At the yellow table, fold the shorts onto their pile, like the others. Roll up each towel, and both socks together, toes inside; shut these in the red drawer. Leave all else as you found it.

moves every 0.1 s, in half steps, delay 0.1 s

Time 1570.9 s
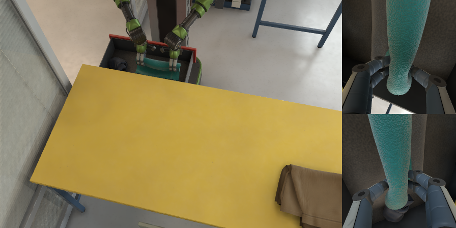C562 R443901550493595469479468408015t500484644i512517646m488516646e410807621 L491901539493595469521531593017t500517644i512483646m488484646e544806597

R503516517508500498500t500503499 L504516518508500498500
R504516518508500498500 L506516517508500498500
R503516517508500498500i500497499m500497499 L505516516509500499500
R503516517511500498500 L505516516509500499500
R503516517511500498500 L502514515508500498500
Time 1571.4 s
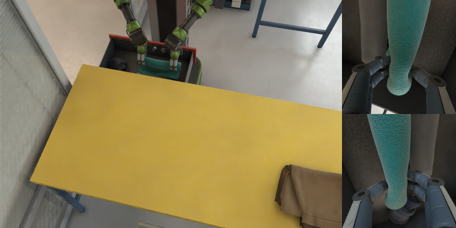C562 R444905553494597474478474406014t500484644i512516646m488515646e410807620 L492905542495597475521526594017t500517644i512483646m488484646e543806596

R504514514509500499500 L504514514508500498500
R503512512508500498500 L504512514508500498500
R502510511506500499500 L503512512508500498500
R502510511506500499500 L502510511508500498500
R502510511506500499500 L502510508506500499500
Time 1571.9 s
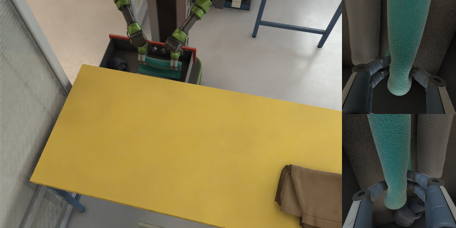C562 R445908556495598481478480405014t500484644i512515646m488514646e411807618 L493908545496598481522520596017t500517644i512483646m488484646e542807595

R502508508 L501508506504500500500
R501506506503500498500 L501506506504500500500t500497499
R500504504503500498500
R500502504 L502502503
hold
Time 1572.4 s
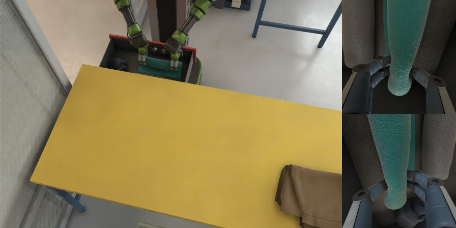C562 R445910558496599484478483404014t500484644i512515646m488514646e412808617 L493910547496599484522516596017t500517644i512483645m488484646e540807594

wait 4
R498500501 L498500501
hold
hold
R498500501
hold
hold
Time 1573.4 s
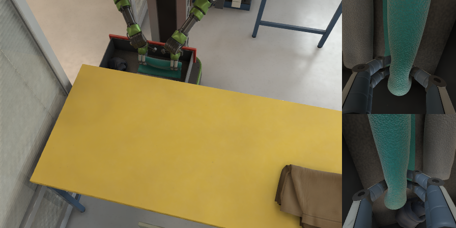C562 R445910558497599484478484404014t500484644i512515646m488514646e412808617 L493910547496599485522516596017t500517644i512483645m488484646e540807593

R498500501503500501500 L501500502503500498500
R501502502506500499500 L501502502506500499500
R501506502511500498500 L501506502511500498500
R501510502515500498500 L501510502514500496500
R500512500517500497500 L500512500516502495500
R500512500518500496500 L500512500518502496500
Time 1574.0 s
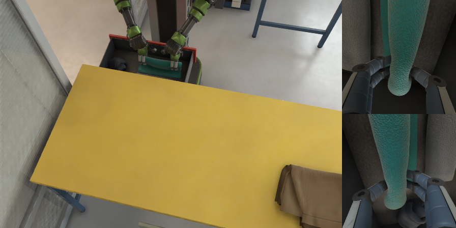C562 R445911558497599489477489403014t500484644i512515646m488514646e414808615 L493911547497599489522511597017t500517644i512483645m488484646e538808592

R499512498520500495500 L500512500520500495500
R500512500520500495500 L502512499520500495500
R499512498520500495500 L501512497520500495500
R499512498520500495500 L501512497520500495500
R499512494521500496500 L499512494520500495500
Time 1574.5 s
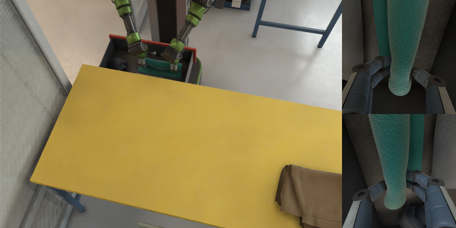C562 R445914558501600503477503403014t500484644i512515646m488514645e418809606 L493914547501600503523497597017t500517644i512483645m488484646e532809585

R498512492518500496500 L498512492520500495500
R498510489518500496500 L496512490518500496500
R496510490518500496500 L498510489517500494500
R498506489515500498500 L498506489514500496500
R498504492511500498500 L498504492510500496500
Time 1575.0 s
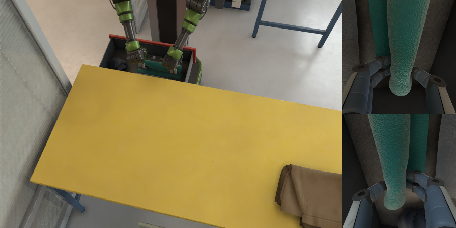C562 R445916557504598517478518404013t500484644i512515645m488514645e421809594 L493916546504598517522482596016t500517644i512483645m488484646e524809574

R498502497506500499500 L498502497506500499500
L500500500
hold
hold
hold
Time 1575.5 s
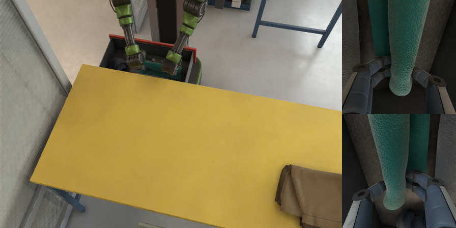C562 R444917556505597522478523405013t500484644i512515645m488514645e422808589 L493917545505597522522477595016t500517644i512483645m488484646e521809569

hold
R500500500497500499500t500501500i500501501m500502501 L500500500496500500500t500499500i500498500m500499500
R501498497494500501500t500488502i500513502m500514502 L499500498494500501500t500512502i500487502m500487502
R500498496489498502500t500474502i500527502m500528502 L500498496489500502500t500526502i500475502m500474502
R499498494488498503500t500471500i500529500m500530500 L499498494488500503500t500528500i500473500m500472500
R499498494488500503500t500479499 L499496494486500504500t500521499i500481499
